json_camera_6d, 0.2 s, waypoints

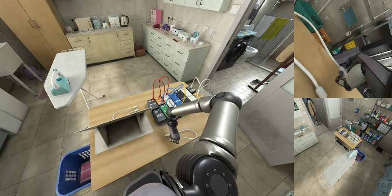R 177 285 667, -12 77 63, 30 63 -72, 2, tips 14 28 89, 15 48 91, 6 37 53, -8 36 47. Base. Head -28 48. Camera 1489, 0 -67 -74
{"arm": {"position": [0.177, 0.285, 0.667], "rotation": [0.945, -0.102, 0.310, 0.303, 0.629, -0.716], "gripper": 0.002, "thumb": [0.014, 0.028, 0.089], "index": [0.015, 0.048, 0.091], "middle": [0.006, 0.037, 0.053], "ring": [-0.008, 0.036, 0.047]}, "base": [0.000, 0.000, 0.000], "head": [-0.488, 0.836]}

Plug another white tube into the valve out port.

{"arm": {"position": [0.190, 0.274, 0.663], "rotation": [0.935, -0.202, 0.291, 0.353, 0.590, -0.726], "gripper": 0.001, "thumb": [0.017, 0.044, 0.081], "index": [0.019, 0.032, 0.081], "middle": [0.006, 0.037, 0.053], "ring": [-0.008, 0.035, 0.048]}, "base": [0.000, 0.000, 0.000], "head": [-0.486, 0.836]}
